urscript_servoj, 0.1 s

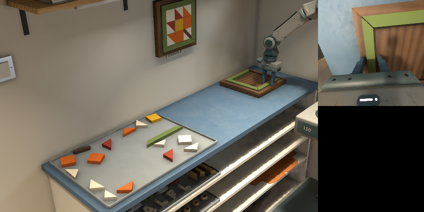R joints -37 -43 -140 107 -36 45 97, -130 -456 43, 2 0 -100, 0 -100 0, 39. Torso joints 442. Base. Camera 1651 619 918, -60 -66 -44, -72 69 -5
servoj([-0.6468, -0.7418, -2.4423, 1.8619, -0.6350, 0.7841, 1.6903])
rq_move(166)
set_torso([0.442])
set_base([0.000, 0.000, 0.0000])

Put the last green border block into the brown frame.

servoj([-0.6369, -0.7146, -2.4205, 1.8635, -0.6139, 0.8087, 1.6832])
